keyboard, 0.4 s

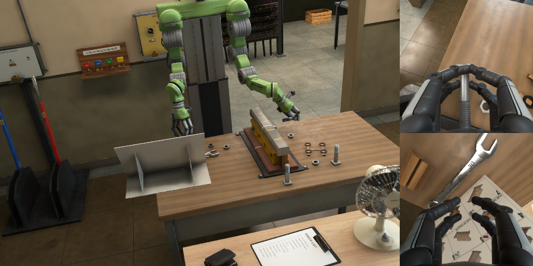R -196 940 1690, 5 97 -25, 82 -18 -55, 19, tips 18 -18 147, 18 18 147, -18 18 146, -18 -18 146. L 430 1006 1910, 54 80 26, 44 0 -90, 0, tips 18 10 142, 18 0 138, -18 -17 145, -18 11 143. Base. Camera 1099, -6 48 87, 99 12 0

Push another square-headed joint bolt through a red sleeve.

R> x1 L> a1 f50 w4 i1 l2
